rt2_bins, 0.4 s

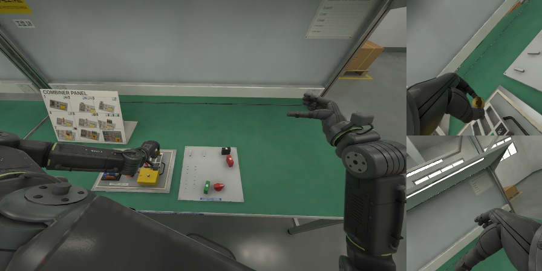R 539 -107 1281, 42 87 -26, 91 -41 9, 81, tips 13 -10 103, 18 89 104, 3 90 105, -11 90 102, -24 88 86. L 397 375 959, 23 9 -97, -95 -18 -25, 12, tips 13 -21 104, 13 -55 105, 6 -38 53, -8 -35 47, -18 -35 42. Base. Camera 124 29 1548, 59 23 -77, 37 -93 0

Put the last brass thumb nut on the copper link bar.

0 128 128 128 128 128 128 0 128 128 128 128 128 128 128 128 128 128 128 128 128 128 128 109 195 122 114 157 160 255 129 127 128 128 128 128 128 128 128 127 127 127 128 128 128 128 128 128
